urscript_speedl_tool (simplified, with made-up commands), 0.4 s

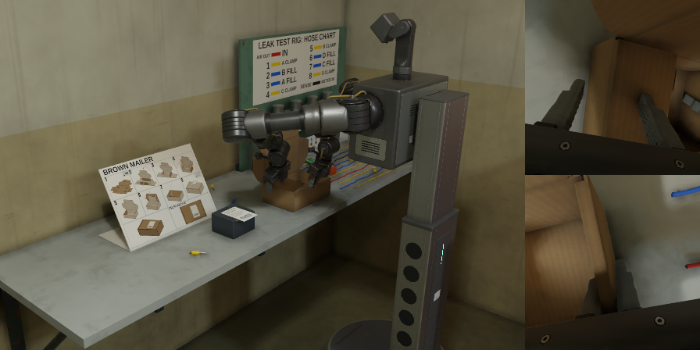R 226 897 2336, -28 93 25, 66 -1 75, 9. L 57 825 2150, -5 84 54, 67 -37 64, 63. Base. Camera 1721, 0 34 94, 100 -1 0

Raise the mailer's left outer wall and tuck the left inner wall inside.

right: speedl(in_tool([0.000, 0.000, 0.000, 0.00, 0.00, 0.00]), a=5)
right: rq_move(235)
left: speedl(in_tool([0.000, 0.004, 0.003, 0.00, 0.00, 0.00]), a=5)
left: rq_move(107)
set_base([0.000, 0.000, 0.000])
